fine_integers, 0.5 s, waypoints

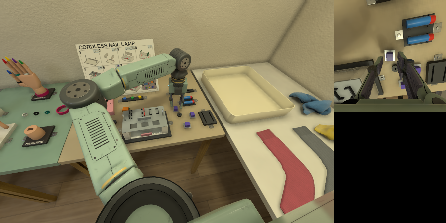R 685 -226 54, 0 0 -100, -31 -95 0, 36. Base. Camera 230 -25 546, 63 -21 -75, -31 -95 0
68548,-22638,5378,-31015,4956,-31,3596,0,0,0

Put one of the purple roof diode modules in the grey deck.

68487,-22495,2733,-31033,4820,-30,3597,21,-5,0
